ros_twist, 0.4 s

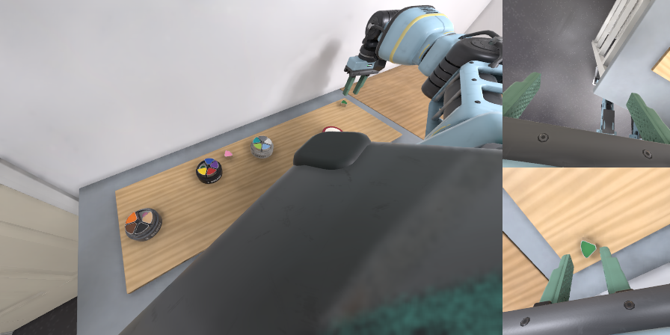R 340 -794 882, -1 0 -100, 57 82 -1, 35. L 360 318 998, -1 0 -100, 0 -100 0, 110. Base. Head -46 54. Camera 181 -52 1251, 41 -42 -81, -72 -70 0

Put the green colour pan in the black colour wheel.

right_twist: {linear: {x: 0.012, y: -0.005, z: -0.029}, angular: {x: 0.00, y: 0.00, z: 0.00}}
right_gripper: {position: 0.035}
left_twist: {linear: {x: 0.000, y: 0.000, z: 0.000}, angular: {x: 0.00, y: 0.00, z: 0.00}}
left_gripper: {position: 0.110}
cmd_vel: {linear: {x: 0.001, y: 0.000}, angular: {z: 0.000}}
head: {pan: 0.00, tilt: 0.00}
